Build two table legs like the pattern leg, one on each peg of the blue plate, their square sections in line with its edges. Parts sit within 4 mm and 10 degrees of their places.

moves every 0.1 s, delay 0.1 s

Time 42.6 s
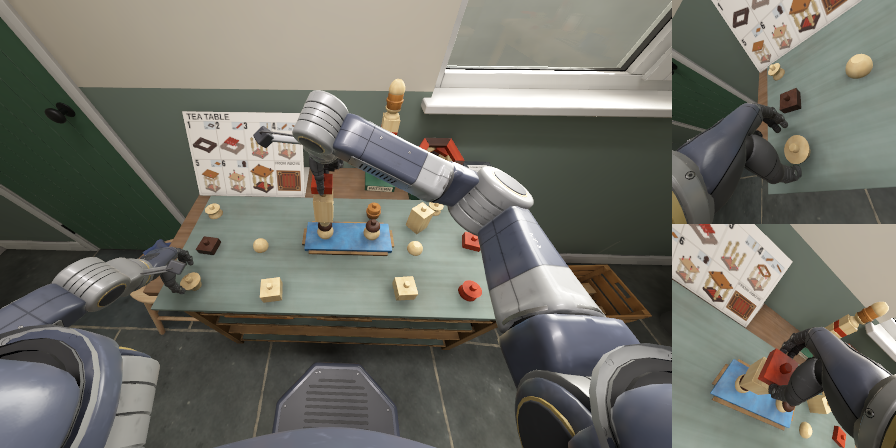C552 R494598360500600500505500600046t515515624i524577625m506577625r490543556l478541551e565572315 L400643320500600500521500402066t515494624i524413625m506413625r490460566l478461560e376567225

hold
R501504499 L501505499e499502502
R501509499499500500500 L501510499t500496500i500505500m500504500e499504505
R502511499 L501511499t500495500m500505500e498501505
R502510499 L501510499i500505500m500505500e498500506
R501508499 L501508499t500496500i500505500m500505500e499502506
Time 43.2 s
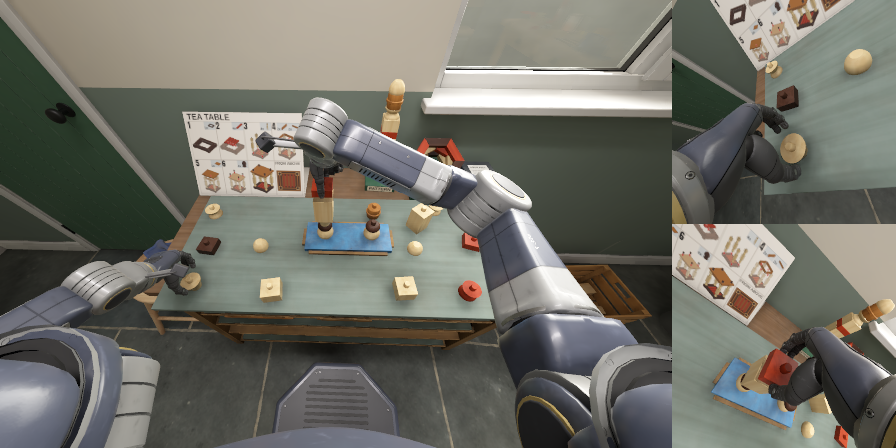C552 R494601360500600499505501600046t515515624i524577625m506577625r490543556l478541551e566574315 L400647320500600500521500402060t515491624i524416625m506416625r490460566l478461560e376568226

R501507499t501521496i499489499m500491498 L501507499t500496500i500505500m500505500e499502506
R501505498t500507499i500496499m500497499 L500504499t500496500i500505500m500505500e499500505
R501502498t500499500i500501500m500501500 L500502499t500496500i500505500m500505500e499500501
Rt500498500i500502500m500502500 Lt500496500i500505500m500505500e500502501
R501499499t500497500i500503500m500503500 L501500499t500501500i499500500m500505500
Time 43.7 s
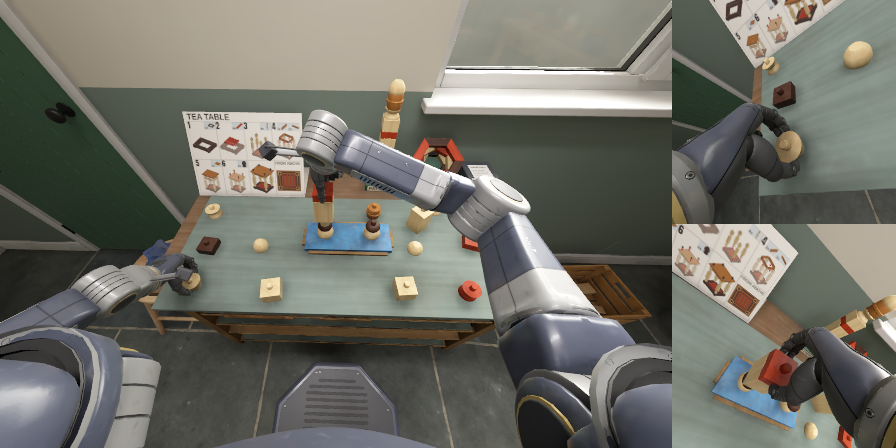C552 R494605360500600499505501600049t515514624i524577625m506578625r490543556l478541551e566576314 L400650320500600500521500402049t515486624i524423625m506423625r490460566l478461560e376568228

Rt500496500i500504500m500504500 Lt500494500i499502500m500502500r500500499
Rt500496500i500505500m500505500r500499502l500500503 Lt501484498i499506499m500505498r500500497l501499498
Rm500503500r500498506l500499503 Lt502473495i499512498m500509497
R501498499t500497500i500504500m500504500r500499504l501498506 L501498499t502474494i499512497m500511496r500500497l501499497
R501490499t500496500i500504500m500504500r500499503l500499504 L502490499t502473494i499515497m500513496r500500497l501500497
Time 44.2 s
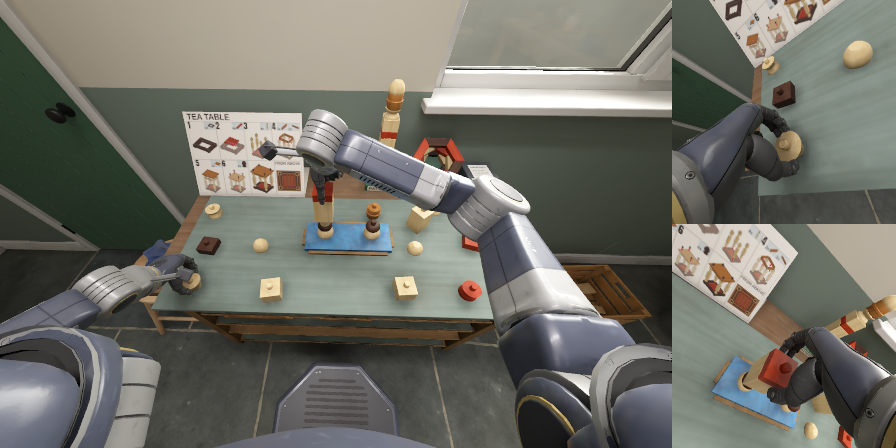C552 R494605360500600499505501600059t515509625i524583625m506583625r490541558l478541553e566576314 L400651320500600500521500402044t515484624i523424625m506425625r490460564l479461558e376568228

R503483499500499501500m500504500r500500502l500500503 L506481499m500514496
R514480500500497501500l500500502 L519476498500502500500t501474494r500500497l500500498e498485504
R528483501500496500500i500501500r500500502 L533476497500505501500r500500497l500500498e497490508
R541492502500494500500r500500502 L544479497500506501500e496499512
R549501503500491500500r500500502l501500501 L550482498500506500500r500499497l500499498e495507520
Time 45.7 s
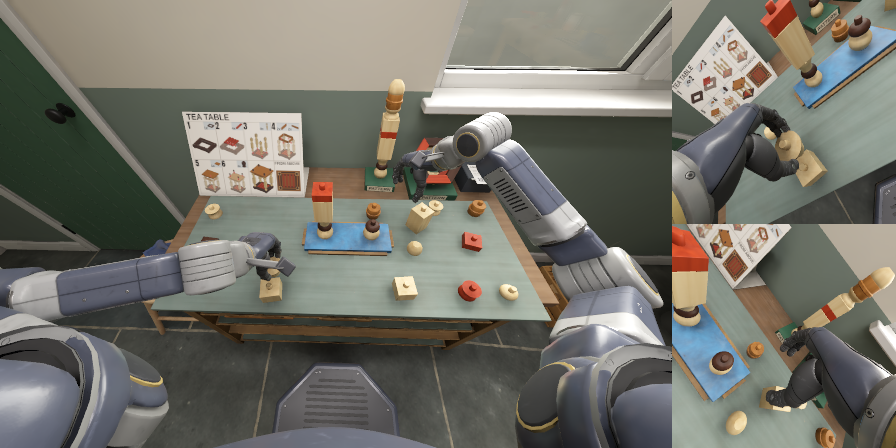C552 R554611366500600500461500592067t515505625i524588625m506588625r490541566l479540560e608590284 L464628319500600500488500401043t515484625i524425625m507426625r490458556l478459551e382576282

R537529509501490500500 L552491507500509500500e545502553
R531531509501492500500 L552491509500509500500e546499545
R520531506500494499500 L552491511500509500500e546498538
R509526504500495499500 L551491512500509499500e544495531
R502514502 L549491515500509499500
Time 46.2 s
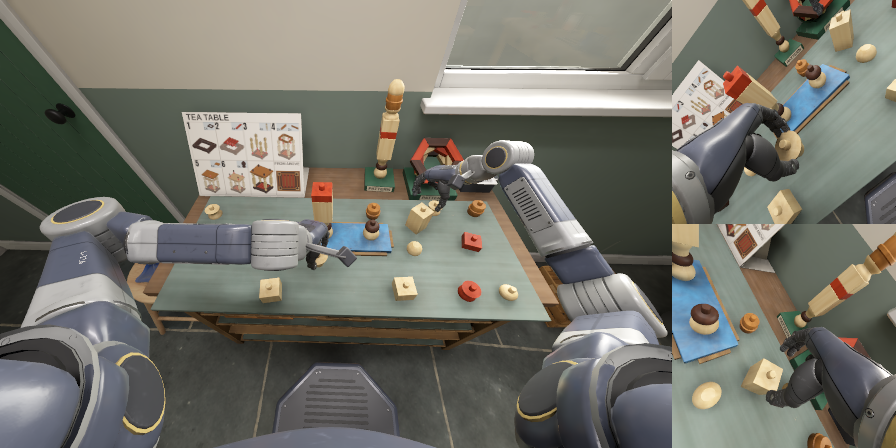C552 R572627370500600500446500584067t515505625i524588625m506588625r490541566l479540560e609596278 L493624324499600500471500404043t515484625i524425625m507426625r490458556l478459551e407577309

R499504499 L547490518501509499500
L545490522501508499500
L543491526501508500500e535491513
L539492533500508500500t503473493m499513496r499499499e530490510
L533494539500507499500e525495506
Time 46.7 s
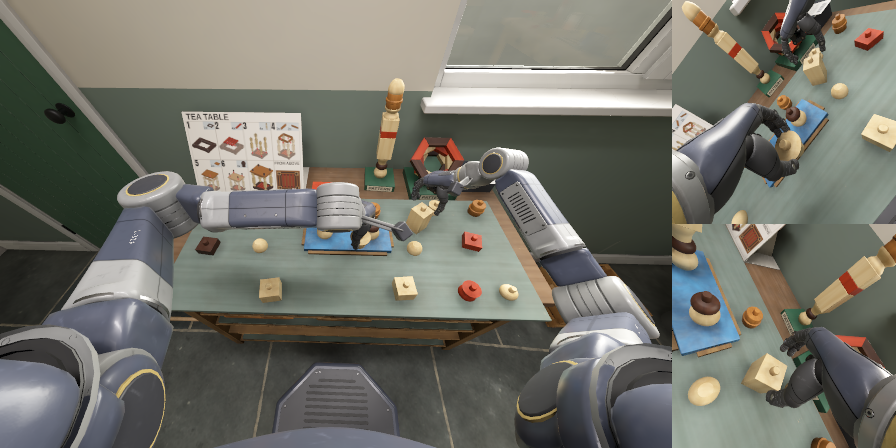C552 R573631370500600500444500583067t515505625i524588625m506588625r490541566l479540560e608598278 L520618334499600500456500410043t515484625i524425625m507426625r490458556l478459551e430573319

L522499543501506499500e517500503
R499499499 L511504543501505499500e510503501
L502512533501504499500e505507500
L497517521501503499500
L496513510
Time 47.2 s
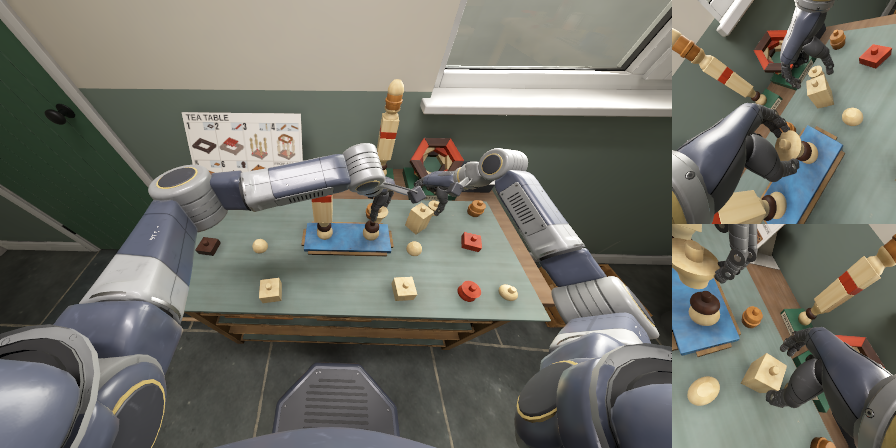C552 R573631370500600500444500583067t515505625i524588625m506588625r490541566l479540560e608598277 L532620355500600500447499415043t516483624i524425625m506426625r489457556l478459551e439573321

L497503503501501500500
L498500499
hold
hold
hold
R498499500 L498499499
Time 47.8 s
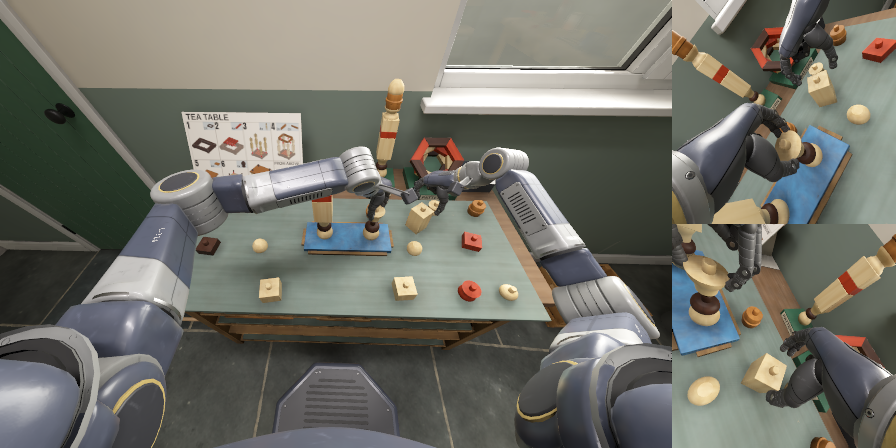C552 R573631370500600500444500583067t515505625i524588625m506588625r490541566l479540560e608598277 L531623358500600500445500417043t516483624i524425625m506426625r489457556l478458551e439575320

R497498500 L497499499
hold
hold
hold
R499509498 L499504499
R499518498t500504500i500496500m500496500 L499510499501500500500
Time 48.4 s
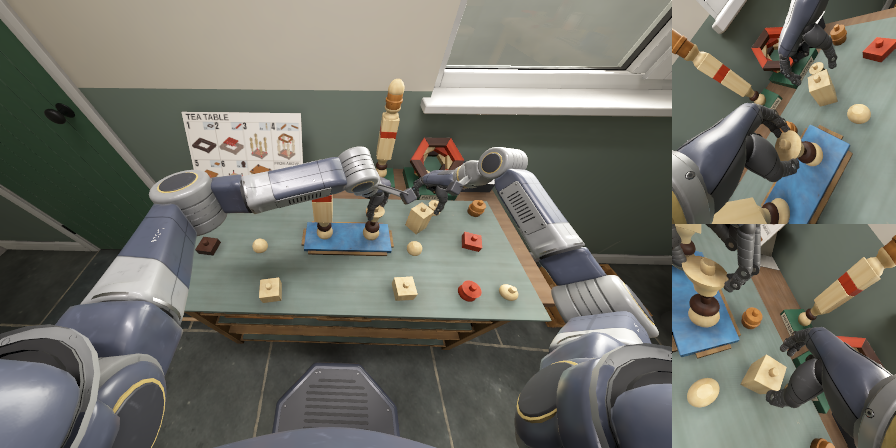C552 R573630371500600500444500583067t515505625i524588625m506588625r490541566l479540560e608597278 L531623358500600500445500417043t516483624i524425625m506426625r489457556l478459551e438575320

R499520499i500495500m500495500 L499512499
R499519499t500505500i500495500m500495500 L499510499
R499516499t500504500i500495500m500495500 L499509499
R499513499t500504500i500495500m500495500 L499507499t501480496i499511498m500510497
R499509499t500504500i500495500m500495500 L499505499t500493499i500504499m500503499
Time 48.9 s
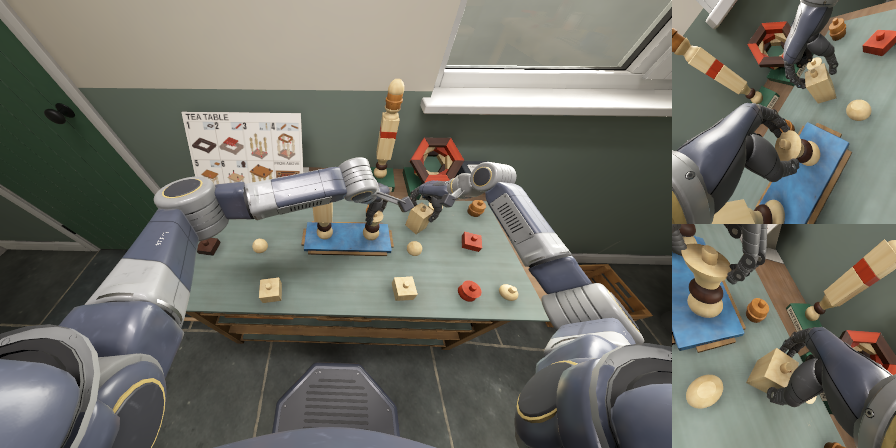C552 R573641371500600500444500583057t515510625i524582625m506582625r490541566l479540560e606602276 L531629358500600501445501417043t516483624i524425625m506426625r489457556l478459551e438578320

R499505499t500504500i500495500m500495500 Lt500501500i500499500m500499500
Rt500504500i500495500m500495500 Lt500502500i500498500m500498500
Ri500498500m500498500 Lt500503500i500497500m500497500
Rt500514498i499495499m500495498r500500498l500500498 Lt500503500i500496500m500496500
R499500499t501525495i499490498m500491497r500500497 Lt500505500i500493500m500493500r500502504l500501504
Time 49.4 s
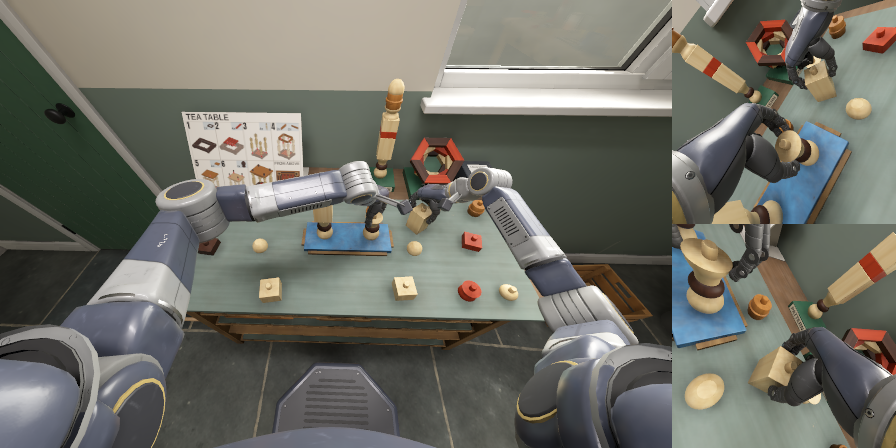C552 R573643371500600500444500583049t515513625i524577626m506577626r490541566l479540560e605604276 L531630358500600501445501417050t516487624i524422625m506423625r489457556l478459551e438579320

Rt502527495i499488498m500489497l501500497 Lt500503500i500495500r500501504l500501503
R499498499t502527494i499486498m500487497r500500497 L499497499r500502507l501502506
R498490498m499486497r500500497l501501498 L499490499t499504500i500495500m500495500l501500503e499494501
R497479498501502500500l501500498 L498481497500499500500r500500504l500500503e499488502
R492468497501506500500r500500497l500500498 L495474487500496500500m500496500r500500502l500500502e496486502
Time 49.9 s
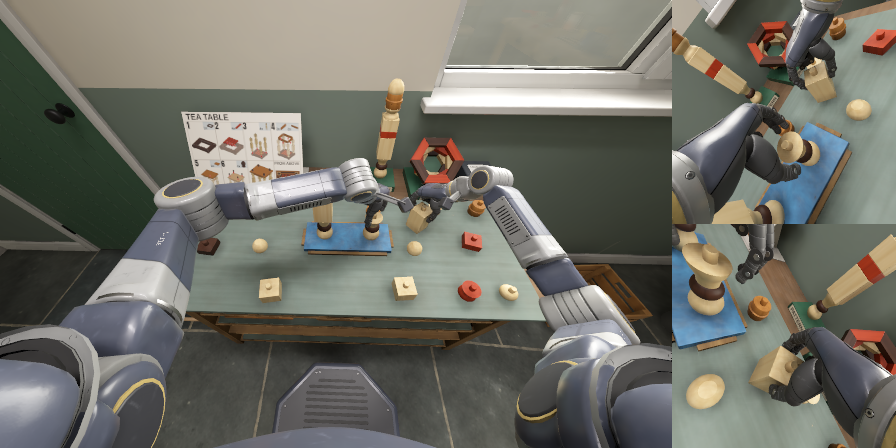C552 R572641370500600500445500583046t515515624i524576625m506577625r490541561l479540556e605603275 L530628358500600501445501416062t515492624i524415625m506415625r490460563l478460556e438578320

R484461494500509500500e507486506 L489472475500494500500r500500502e491487500
R476457491500512500500r500501497l500500498e505483509 L479480466500492500500e482492498
R471456490500515500500e502483512 L469490461500491500500r500500502l501500501e476498495
R467458489500517500500r500501498l500501498e498483517 L461499462500489500500e472503492
R464461488500518500500e494482522 L457504465499488500500l501500501e470505489
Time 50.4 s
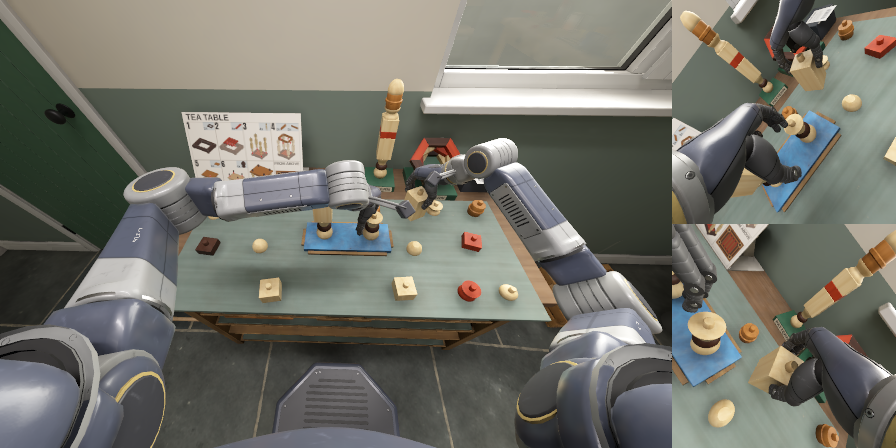C552 R561620367500600501464500593046t515515624i524576626m506577625r490541558l479540553e608596279 L520618343500600502457501410067t515494624i524412625m506412625r490459565l478460558e430573319

R460465487500518500500e488481526 L456508469499488500500e469507488
R458470486500518500500r499501499l500501499e483480530 L455511471499488500500e469509485
R456479486500516500500e478483530 L454514473499488501500e468510483
R457488486500514501500e474488528 L453515475499488501500e467510479
R465501488500511501500e477496520 L453516477499487500500e466510475
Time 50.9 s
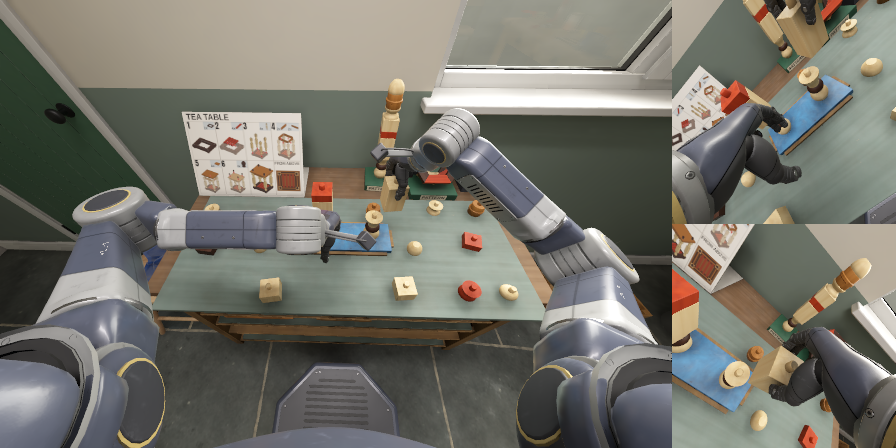C552 R539605361500600501496499600046t515515624i524576626m506577625r490542557l478542552e602586293 L495623328500600501479501402067t515494624i524412625m506412625r490459566l479460559e413577312

R477511491499507500500 L453516478500487500500e465511470
R489509495499503500500 L454518479500489501500e464507466
L454519481499489501500e464504461
L456520483499490500500e465500456
L460520484500492500500
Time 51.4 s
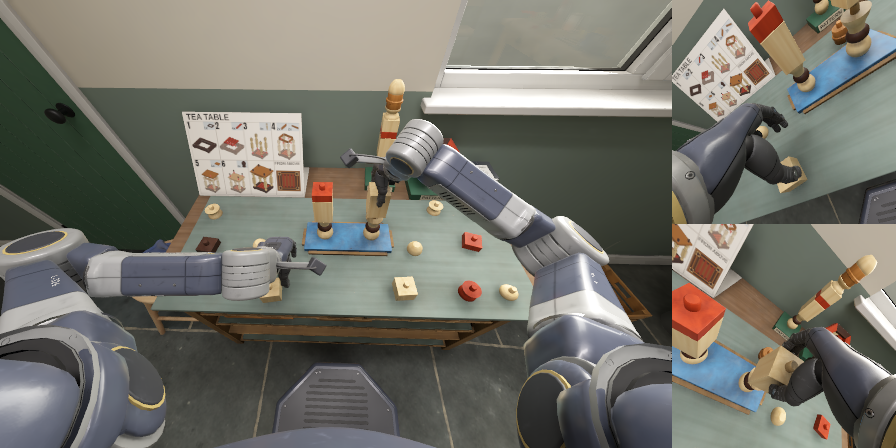C552 R531607358500600500505500600046t515515624i524576626m506577625r490542556l478542551e595586299 L469633318500600500502500400067t515494624i524412625m506412625r490459566l479460559e393581295

L467520488500493501500
L477518491500495501500
L489511495
L497503499
hold
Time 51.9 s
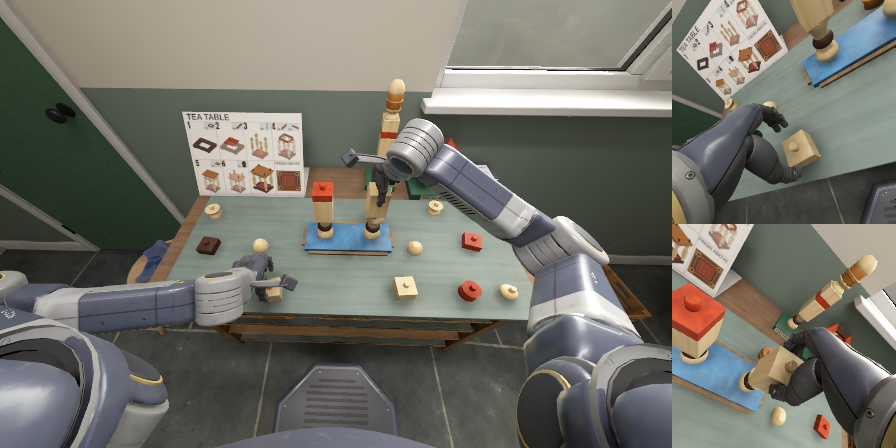C552 R531607358500600500505500600046t515515624i524576626m506577625r489542556l478542551e595586299 L456642313500600500510500401067t515494624i524412625m506412625r490459566l479460559e381581277

hold
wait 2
R501499498
L502499499
hold
R501499499 L501500499
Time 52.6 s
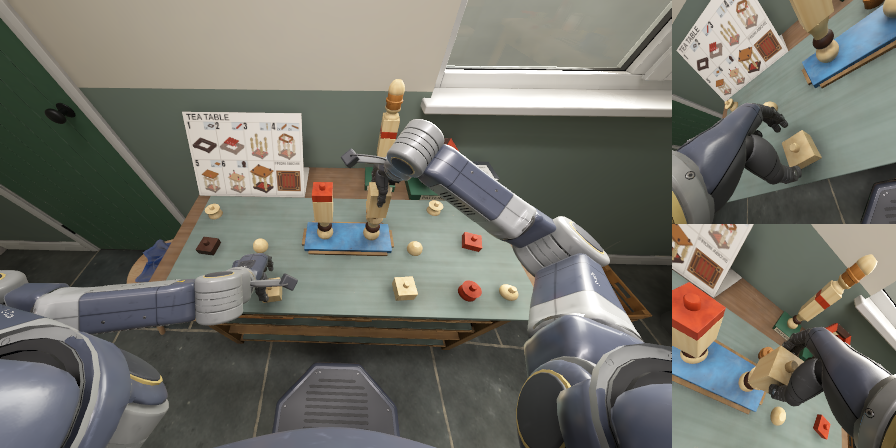C552 R531607358500600500505500600046t515515624i524576626m506577625r489542556l478542551e595586299 L456642314500600500510500401067t515494624i524412625m506412625r490459566l479460559e381581277

hold
hold
R501504500 L500507499
R501510500501501500500 L500514498
R501511500 L500516498
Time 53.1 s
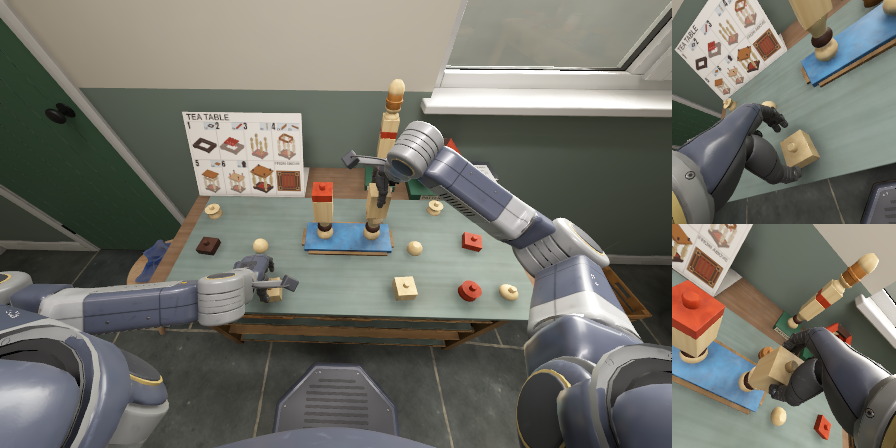C552 R531609358500600500505500600046t515515624i524576626m506577625r489542556l478542551e595587299 L456644314500600500510500401067t515494624i524412625m506412625r490459566l479460559e382582277

R500510499 L500515499e502504501
R500508499 L500512499
R501506499 L500510499
R501505499 L500507499
R500503499 L501504499
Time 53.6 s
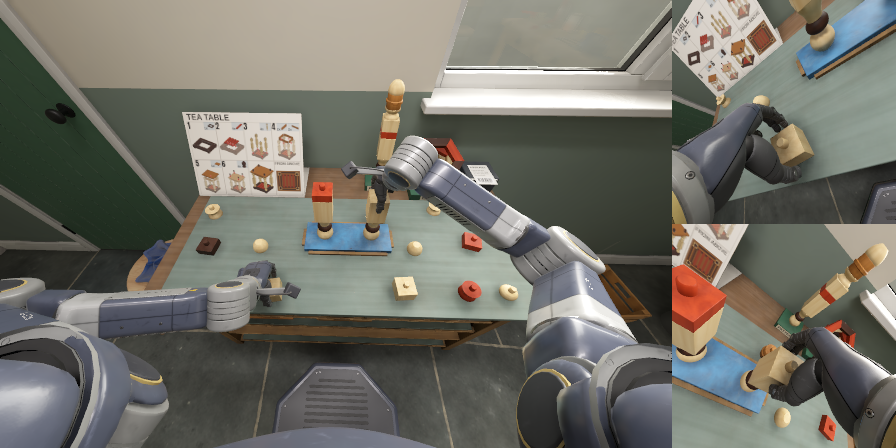C552 R531615359500600501506499600046t515515624i524576626m506577625r489542556l478542551e595590297 L456652313500600500510500401067t515494624i524412625m506412625r490459566l479460559e382585277

hold
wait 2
R500501499t501514498i499493499m500493498 Lt500491500i500509500m500508500
Rt500501500i500500501m500499500 Lt500487500i500513500m500512500
Rt500499500i500502500m500502500 Li500512500m500512500
Rt500498500i500503500m500503500 Lt500489500i500512500m500512500
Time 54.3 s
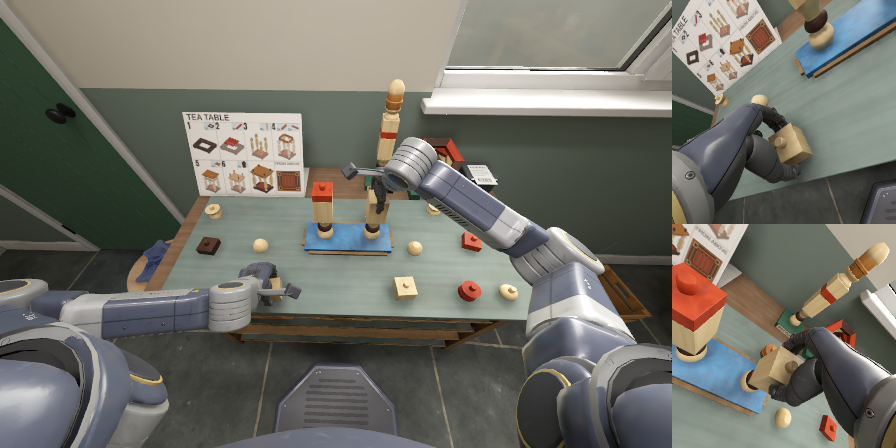C552 R531615359500600501506499600048t515514624i524577626m506577625r489542556l478542551e595591297 L456652314500600500510500401054t515488624i524419625m506418625r490459566l479460559e383586277

Rt500497500i500504499m500504500 L500500499t501497500i499502500m500501500
Rt500495500i500506500m500506500r500500502l500499501 Lt501486498i499505499m500504498r500500498l500500498
Rt500496500i500504500m500504500r500499504l500498504 Lt502475495i498508498m500508497r500500497
Rt500498500l500499503 Lt502473494i499512498m500511497l501500497
Rr500498506l501498504 L500500499500499500500t502473494i499515498m500514497r500500497
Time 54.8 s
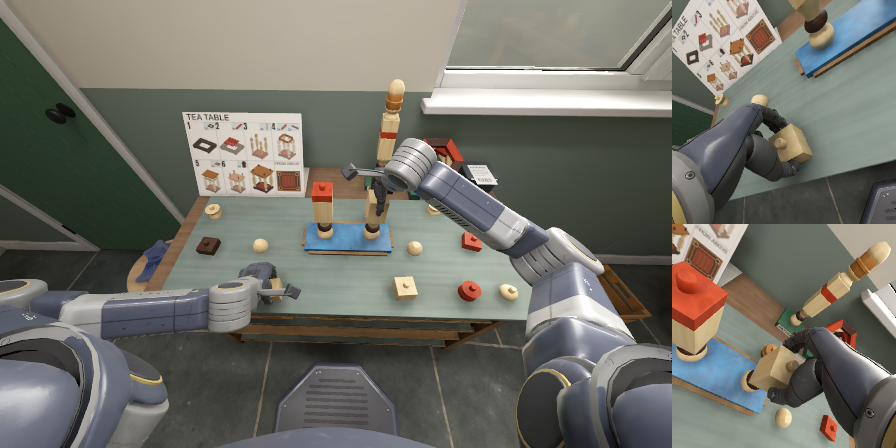C552 R531615359500600501506499600059t515509624i524583626m506583625r490542558l478541553e595591297 L456652314500600500510500401047t515484624i524422625m506422625r490459565l479460558e382586277

Rt500501500l501498503 Lm499514496r500500497l501499498
R500494499t500497500i500504500m500504500r500499505l501499503 L501495499i498515497l500500498
R500486499r500500502 L501486499r500500497l500500498
R503477499r500500502l501500501 L503475499500501500500e499489506
R509470498l501500501 L507465499m500513497r500499497l500499498e501487512
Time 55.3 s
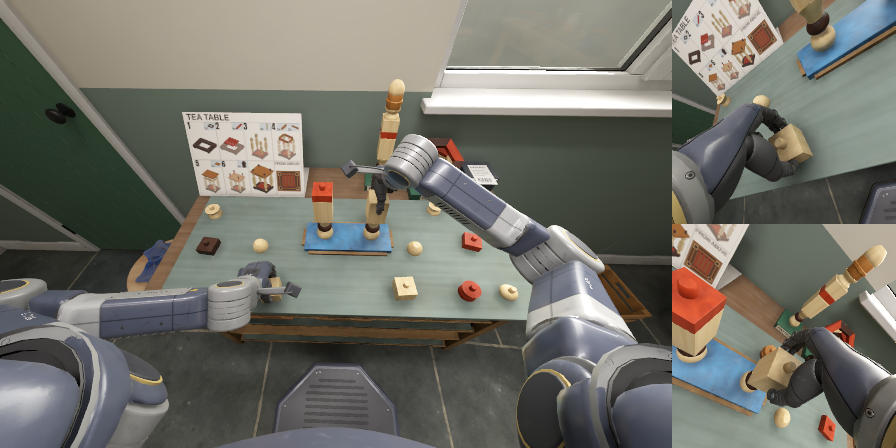C552 R531612359500600501506499600064t515507624i524586626m506586625r490540565l478539558e595589297 L456650313500600500511500401046t515484624i524423625m506423625r490460561l479460555e382585277

R522475497500501500500l500500501 L512457500500502500500e505489518
R538491497500503500500 L516453503500502500500e510490525
R549504497500504500500l500501501 L519453506500502500500r500499498l500499498e514489531
R552509497500504501500 L521453510500503500500e519487534
R550512496500504500500e524511468 L521455514500503500500e522484534
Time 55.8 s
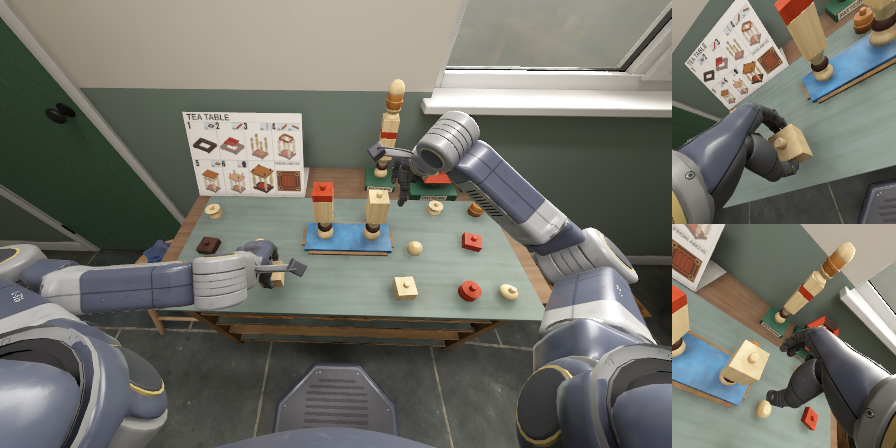C552 R546604358500600501509499600067t515506624i524587626m506588625r490540566l478539559e603587291 L463627315500600500508500400046t515484624i523423625m506423625r490459558l478459552e387579288

R549514496500505500500e520511468 L521457518500503500500e522478532
R548515496500505500500e516512468 L522459522500503500500r500499499e520464527
R548516496500505500500e512513469 L522461526500503500500e519463522
R548518497500505500500e510512470 L522464530500503500500e520474519
R547520497500505500500 L522468533500502499500e521484517
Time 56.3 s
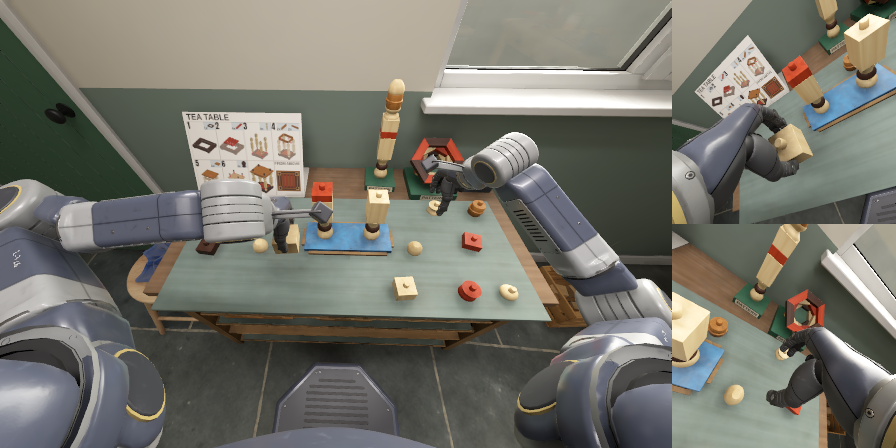C552 R573612355500600501518499598067t515506624i524587626m506588625r490540566l479539560e613594273 L475603326499600500502500400046t515484624i523423625m506423625r490457556l478458551e398563304

R545522496500505499500 L521472537501502499500e521486515
R544523496500505499500 L521476540501503500500e521486514
R542525496500505500500 L520481541500503500500
R541529496500505500500 L518487541
R536532496500505500500 L514494537501501500500
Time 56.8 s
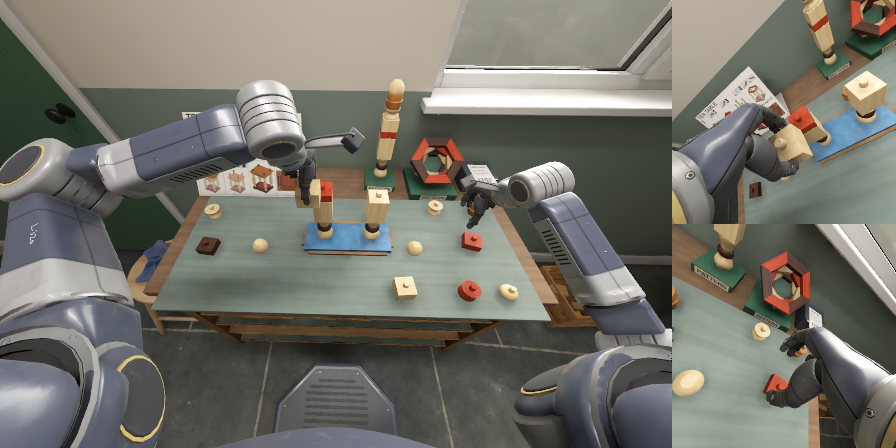C552 R598625353500600500527500596067t515506624i524587626m506588625r490540566l479539560e615601257 L488589347500600499497499400046t515484624i523423625m506423625r490457556l478458551e411555312

R530534496500504499500 L510502530
R521533497500503499500e494511489 L505506519501501499500e507502504
R511530497501502500500e494509492 L501504507
R504520498501502500500
R500508498 L498499498501500500500
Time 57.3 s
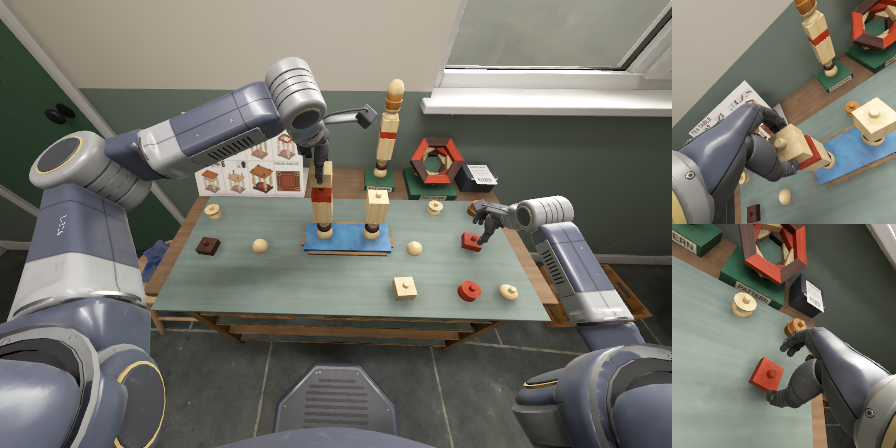C552 R613644351500600500534500594067t515506624i524587626m506588625r490540566l479539560e611608249 L494589360500600499495499400046t515484624i523423625m506423625r490457556l478458551e417555315

R500500499500500499500
hold
R499499499
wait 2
R498498499 L498499498
hold
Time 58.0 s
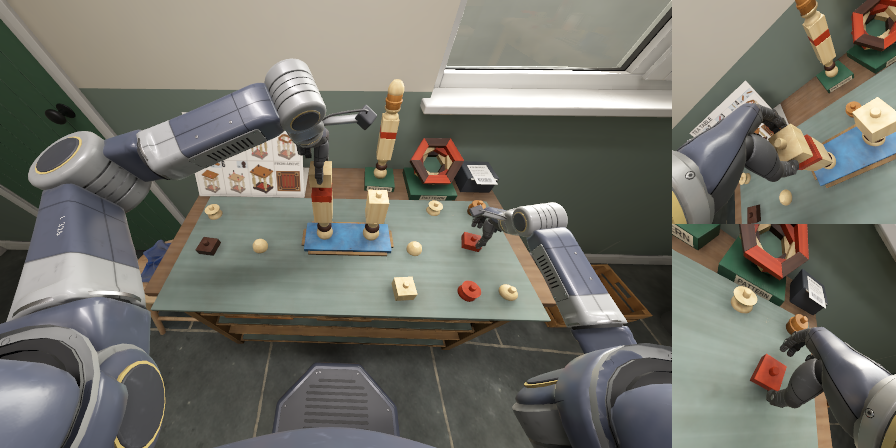C552 R613646351500600500534500594067t515506624i524587626m506588625r490540566l479539560e611609249 L493589360500600500495500400046t515484624i523423625m506423625r490457556l478458551e417555315

hold
hold
R499506500 L500505499
R500512500t500504500i500497500m500496500 L500510500500500499500
R499515500t500505500i500496500m500495500 L499511500
R499514499500500500500t500505500m500495500 L498510499
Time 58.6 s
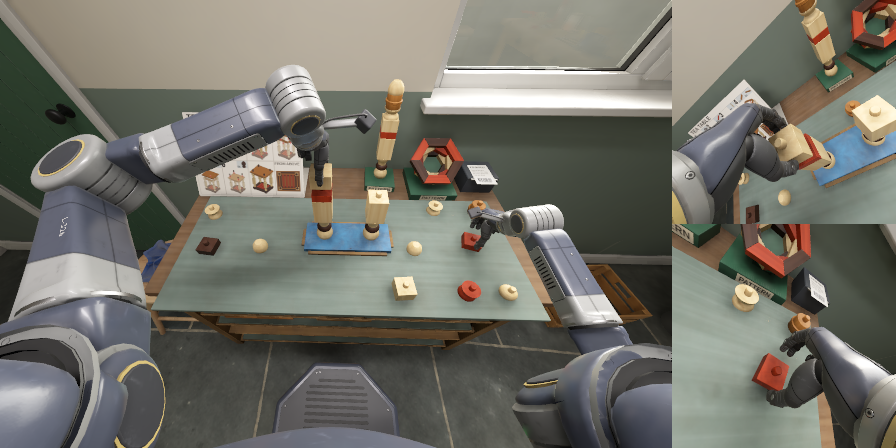C552 R613649352500600500534500594066t515506624i524587626m506587625r490540566l479539560e610610249 L493591361500600500495500400046t515484624i523423625m506423625r490457556l478458551e416557315

R499511499t500505500i500496500m500495500 L499509498t501473494i500514498
R499508499t500504500i500496500m500495500 L499507499t500480496i500510499m500510498
R499506499t500504500i500495500m500495500 L499504499t500493499i500503499m500503499
R500503499t500504500i500495500m500495500 L499502499t501501500i499499500m500499500
R500501499t500504500i500495500m500499500 Lt501502500i499498500m500498500
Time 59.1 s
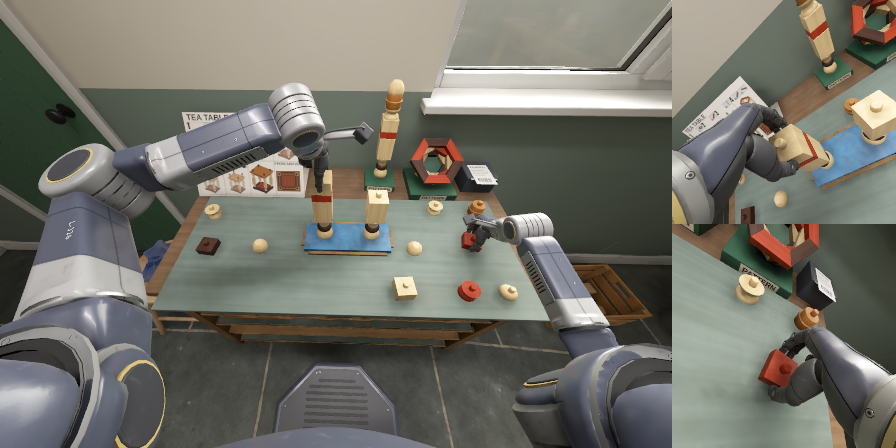C552 R613655352500600500534500594052t515513624i524580626m506579626r490540566l479539560e608613248 L493596361501600500495500400047t514485624i524423626m506423626r490457556l478458551e416560315

Rt500499500i500495500 Lt501503500i499497500m500497500
Rt500505499i500497499m500497499 Lt500504500i500496500m500496500
Rt501515498i499493499m500492498r500501498l500500498 Lt500505500i500495500m500495500r500500503l500502504
Rt502526495i499490498m500488497r500500497l501500497 Lt500503500m500497500r500501504l500501503
Rt502527495i499488498m500488497 L499497499t501503500i500496500m500497500r500502507l501502506
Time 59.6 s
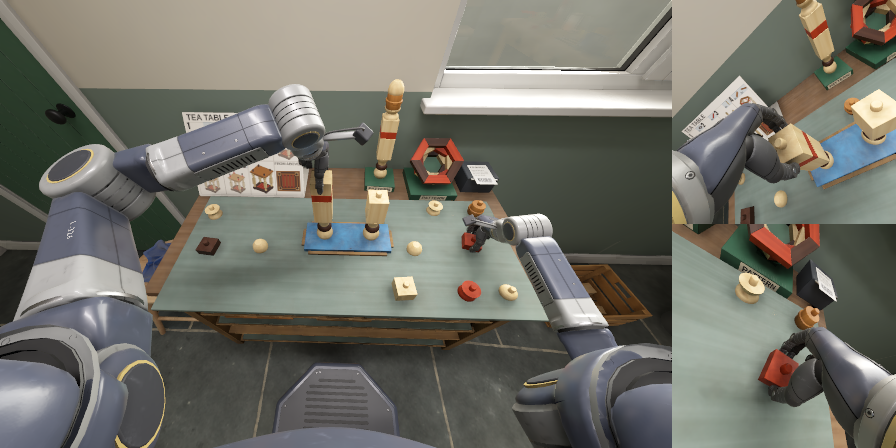C552 R613656352500600500534500594048t515514624i524577625m506577625r490540566l478539559e608613248 L493596361501600500495500400057t514490624i523418625m506418625r490457556l478459551e416560315

Rt502527495i499487498m500486497r500500497l501501497 L499490499t501503500i500496500m500496500r500501504
Rr500500497 L500482498500501500500r500499504l500500503
Rt502527494m499486496l500500498 L505474495500504500500t500502500r500500502l500500502e505485501
R499498499i498487498r500500497l500500498 L510471490500508500500r500500502l500500502
R499490499 L521485481500512500500
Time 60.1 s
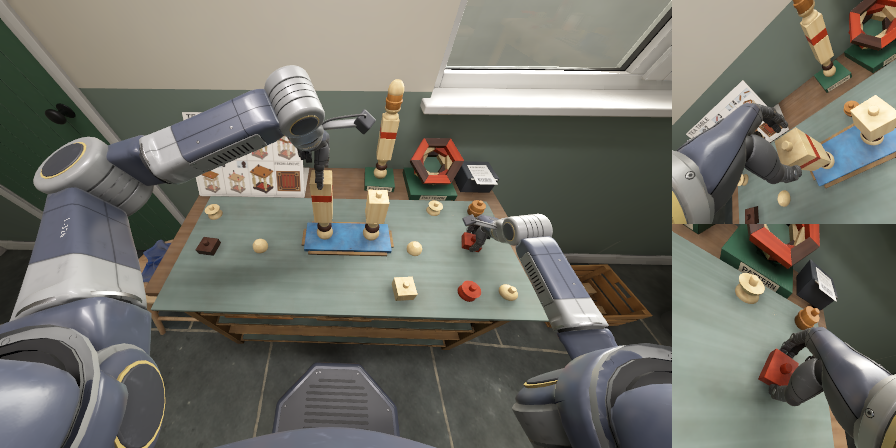C552 R613655352500600500534500594046t515515624i524577625m506577625r490540561l479540555e608613248 L494589360501600500492500400066t515494624i524413625m506413625r490458564l478460558e417556315

R497481499r500501497l500501498 L529505474500516500500r500501501
R489472500500499500500e509489506 L530516473500518500500r500501501
R480466501500497500500r500501498l500501498 L527519475500518500500e508511504
R472463501500496500500 L525520477500518500500r500500501e507510503
R468462501500496500500 L524521478500517499500
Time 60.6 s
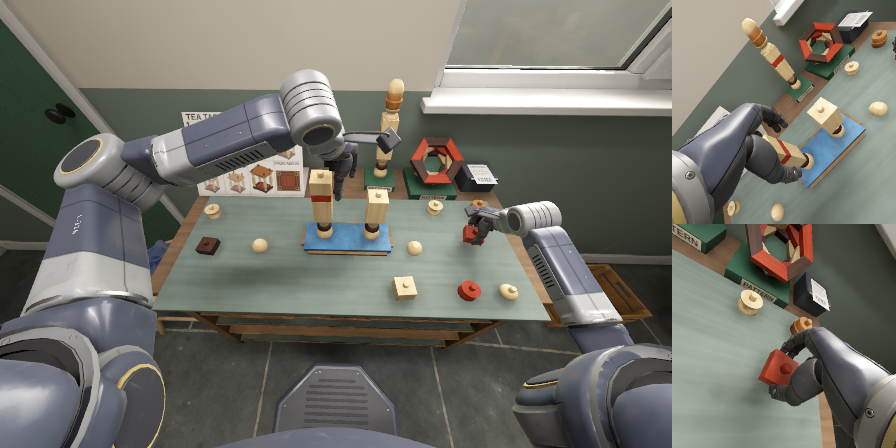C552 R609644352500600500533500595046t515515624i523577625m506576625r490541558l478541552e611609250 L508590348500600500464499407067t515494624i524413625m506413625r490460565l478461559e421558317

R465462501500496500500r500501499l500501499e504484519 L523520479500517499500
R463463501500496500500e503482521 L522520480500518500500
R462466501500496500500e502484524 L520521481500518500500
R461467501500495500500r500501499e500484527 L520522481500518499500
R460467502500495500500e498482529 L520521482500517499500
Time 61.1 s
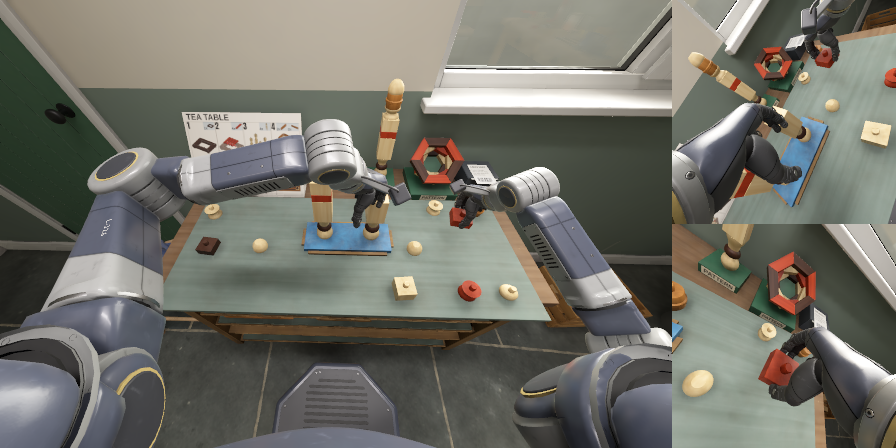C552 R590624354500600500525500597046t515515624i523577625m506576625r490542556l478542551e614601261 L521602336499600499435499424067t515494624i524413625m506413625r490459566l478461559e426565319

R458469502500495500500e496482531 L520521481500517500500
R457471501500495500500e493482533 L521521481500518500500
R457473501500495501500e490482533 L520522482500518499500
R456474501500496501500e486482534 L520524481500517499500
R455475502500496500500e482482535 L521525481500517500500
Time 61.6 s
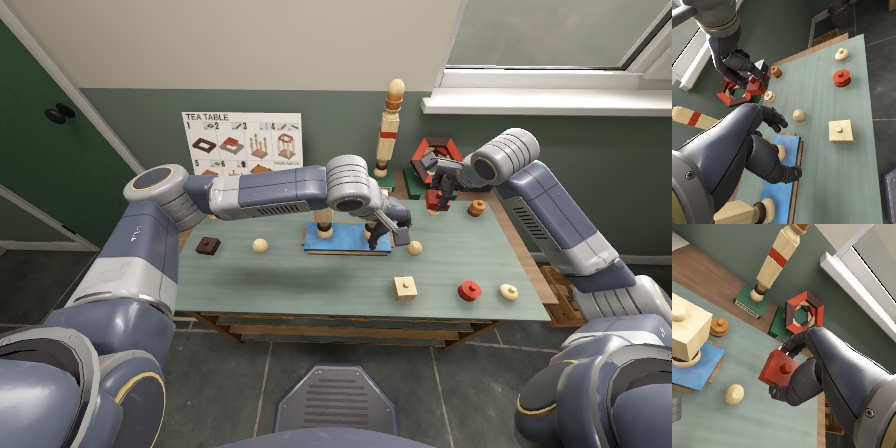C552 R567608355500600500516500599046t515515624i523577625m506576625r490542556l478542551e611591277 L533615326500600499413499451067t515494624i524413625m506413625r490459566l478461559e432573320

R453478502500495500500e479481534 L521527481501517500500
R453481501500496500500e477482532 L521529481501517499500
R454485501500497500500e475485530 L520531481500517499500
R456490501500497500500e474488526 L518533483500516500500
R464498501500497500500e477494519 L513531488500513500500
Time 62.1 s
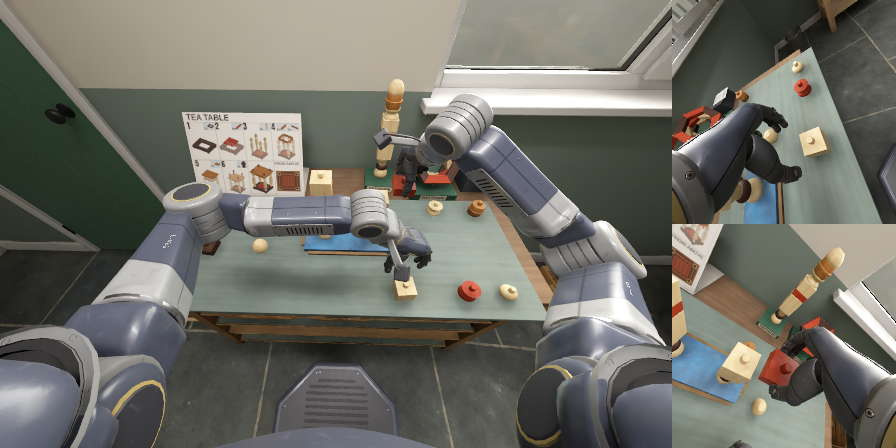C552 R542597357500600500509500600046t515515624i523577625m506576625r490542556l478542551e600582296 L545631316500600500402500482067t515494624i524413625m506413625r490459566l478461559e441581319

R474505501e485500511 L507525492500509499500
R487505500 L502514496500505499500
R495501499 L500504498
hold
R500499498500499500500
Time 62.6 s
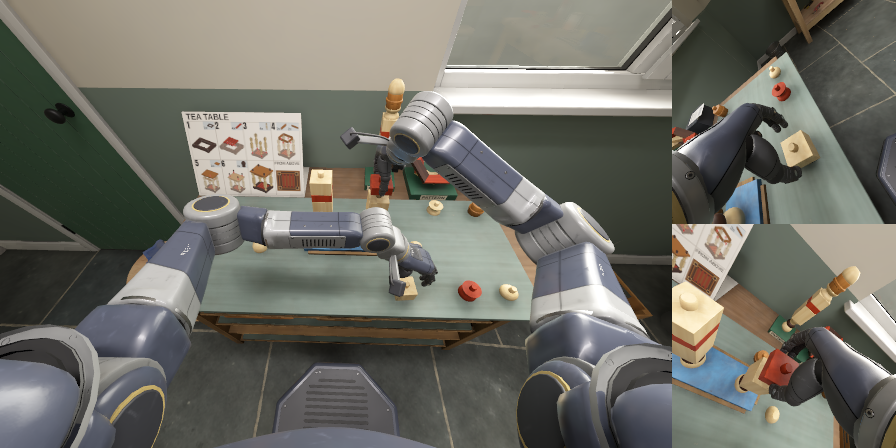C552 R531598358500600500506500600046t515515624i523577625m506576625r490542556l478542551e593580301 L549642312500600500400500497067t515494624i524413625m506413625r490459566l478461559e445587318

hold
hold
R499505500501499501500 L499506499
R499510501501498502500 L499514499
R500512500t501527494 L500516499
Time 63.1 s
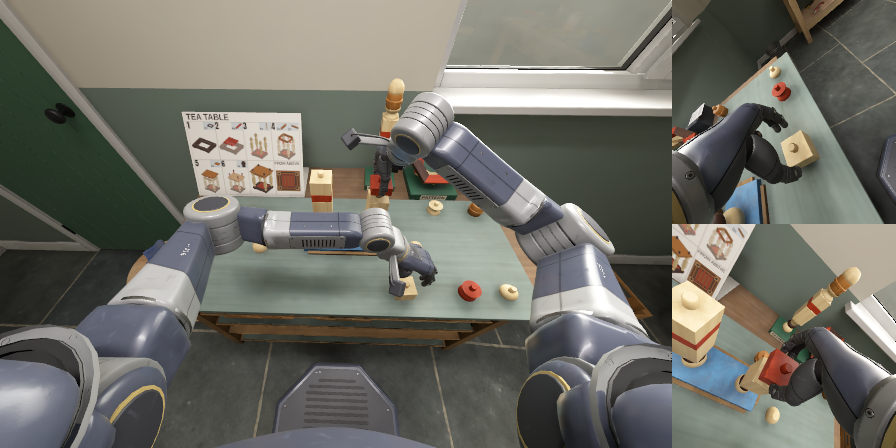C552 R531599358499600501505499600046t515515624i523577625m506576625r490542556l478542551e594581301 L549643312500600500400500497067t515494624i524413625m506413625r490459566l478461559e445587318

R500511499 L500515499
R500509499 L499513499
R499507499 L499510499
R499505499 L499506499
R499503499 L499504499
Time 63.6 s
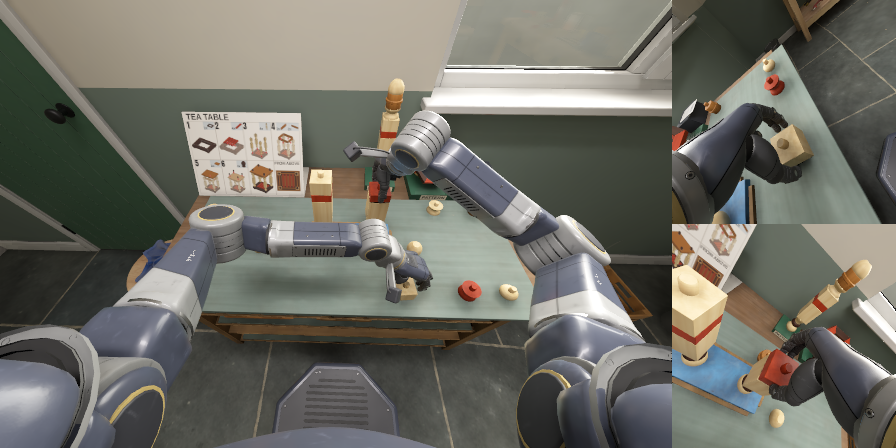C552 R531605359498600501503499600046t515515624i523577625m506576625r490542556l478542551e595585299 L549651312500600500400500497067t515494624i524413625m506413625r490459566l478461559e445592316

hold
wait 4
L500499500
hold
hold
hold
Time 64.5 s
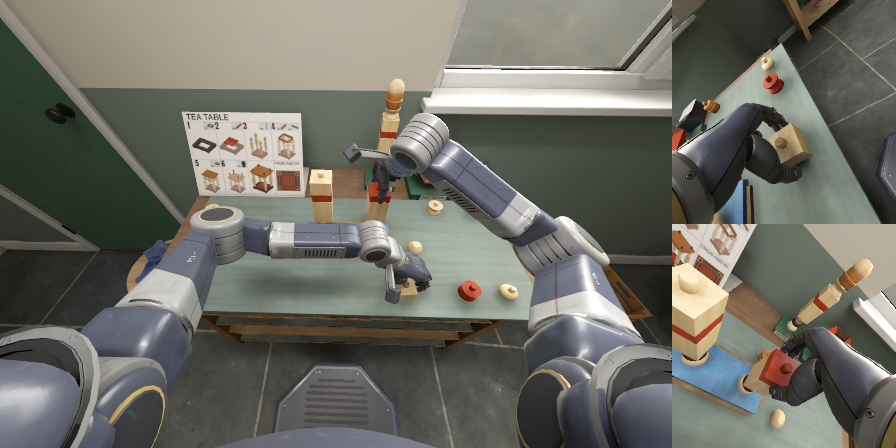C552 R531605359498600501503499600046t515515624i523577625m506576625r490542556l478542551e595586299 L549652313500600500400500497067t515494624i524413625m506413625r490459566l478461559e445593316

Rt500514498i500493499m500493498 Lt500492500i500508500m500508500
Rt500499500i500499500m500499500 Lt500488500i500512500m500512500
Rt500499500i500502500m500501500 Lt500488500i500511500m500512500
Rt500498500i500503500m500503500 Lt500489500i500512500m500512500
Rt500498500i500504500m500504500 Lt500497499i500502499m500502499
Rt500495500i500506500m500506500r500499502l500499501 Lt501486498i499505499m500505498r500500498l501500499
